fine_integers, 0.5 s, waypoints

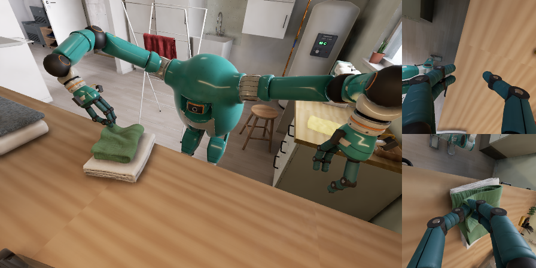R 483 -205 82, -12 57 -81, -19 79 58, 0, tips 0 -7 145, 12 3 146, -12 7 147. L 469 503 155, 0 0 -100, 96 26 0, 50, tips 0 34 146, 12 -33 147, -12 -33 146. Camera 882 310 483, -75 -28 -60, -40 91 8
48318,-20520,8243,3443,-29162,-9369,0,0,-673,14540,1152,263,14643,-1151,670,14746,46878,50310,15464,19036,24971,3,4996,0,3433,14564,1151,-3253,14689,-1151,-3292,14639

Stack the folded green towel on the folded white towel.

48395,-20710,8043,3426,-29169,-9354,6302,0,-4168,14517,1152,4038,14630,-1151,3908,14654,46834,50386,15519,19037,24971,3,4990,0,3434,14565,1151,-3257,14696,-1152,-3209,14698
